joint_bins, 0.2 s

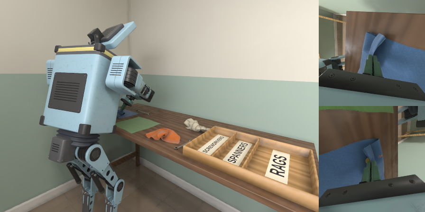R joints 83 -2 -73 59 97 -96 -12, 416 81 891, -57 25 -78, -75 24 62, 2. L joints 104 26 -112 62 109 -104 -73, 476 269 890, -59 19 -78, 75 -24 -62, 2. Torso joints 467. Base. Camera -687 -756 1246, 90 38 -22, 40 -92 2

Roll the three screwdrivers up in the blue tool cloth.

128 128 128 128 128 128 128 0 128 127 128 126 128 126 127 0 128 128 128 128
